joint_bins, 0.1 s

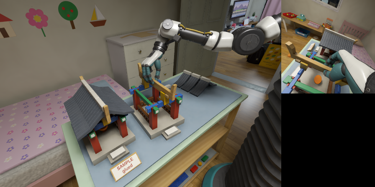R joints 50 -7 56 33 -84 -35, 621 -34 235, -17 23 -96, 68 74 6, 9, tips 14 33 124, 24 56 126, 7 57 125, -10 43 56, -22 42 51. Torso joints 435. Base. Camera 460 519 545, 32 -77 -55, -94 -34 -7

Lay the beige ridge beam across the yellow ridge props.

128 128 128 128 128 128 37 128 126 128 128 130 128 128 130 128 128 128 128 128 128 128 128 128 128 128
